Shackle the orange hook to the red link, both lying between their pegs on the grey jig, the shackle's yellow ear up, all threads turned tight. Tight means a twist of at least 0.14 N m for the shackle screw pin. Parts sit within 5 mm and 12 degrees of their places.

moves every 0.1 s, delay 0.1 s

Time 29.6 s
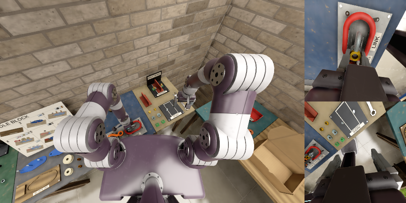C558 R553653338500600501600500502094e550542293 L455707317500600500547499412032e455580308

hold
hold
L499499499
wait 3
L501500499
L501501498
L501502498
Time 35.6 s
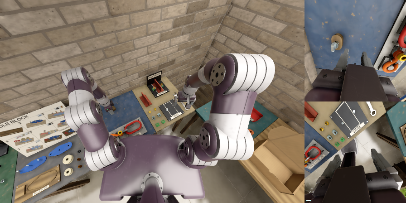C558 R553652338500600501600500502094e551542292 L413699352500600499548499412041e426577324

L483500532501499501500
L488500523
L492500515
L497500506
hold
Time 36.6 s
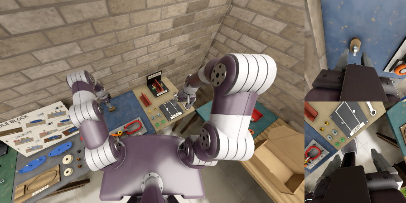C558 R553651338500600501600500502094e551541292 L406698366500600500549500413041e424585329

L500503499
L499508499
L499513499
L499516498
L499513499
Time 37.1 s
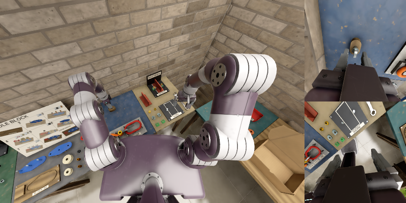C558 R553651338500600501600500502094e551541292 L405703366500600499549500413041e423588329

L500508499
L501503499
hold
hold
L500498499500500499460
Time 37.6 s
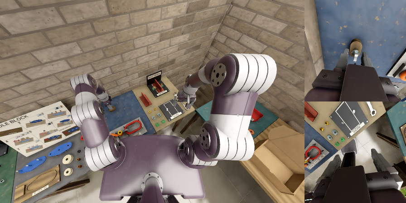C558 R553651338500600501600500502094e551541292 L405706366500600500549500413041e423591330

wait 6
L501499499
hold
L501499498
hold
hold
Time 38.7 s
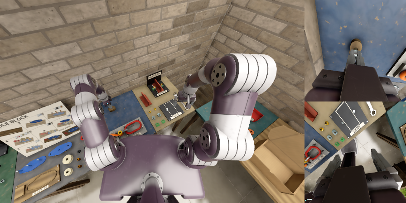C558 R553651338500600501600500502094e551541292 L405706366500600500549499413008e422591330

L501499499
hold
L501495499
L501489499
L501479499
L501469498500499501500
L507465487500488501500
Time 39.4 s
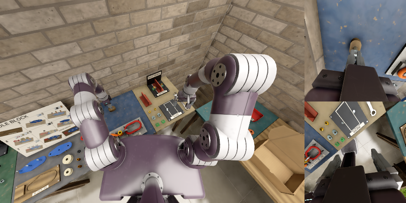C558 R553651338500600501600500502094e551541292 L405704366501600500549499413008e423588329

L515468474500473500500
L521475463500463500500
L523482458499457500500
L524489456499455500500
L524492456499454500500
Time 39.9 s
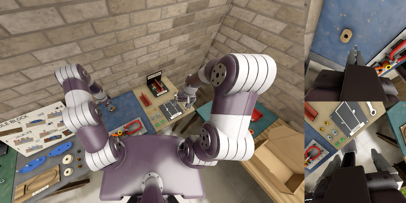C558 R553651338500600501600500502094e551541292 L412688353499600501585501447008e427570321

L524494456499454500500
L524495456499454500500
L524496455500455500500
L524497455500454500500
L524499456500454500500
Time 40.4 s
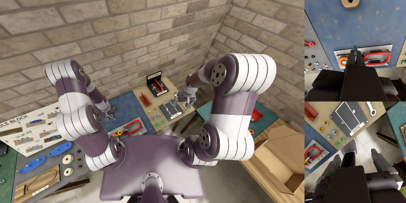C558 R553651338500600501600500502094e551541292 L425685330499600501596501527008e433560313

L524501457499455500500
L521502461499460500500
L517503467499466500500
L512506478500477500500
L506507488500489500500
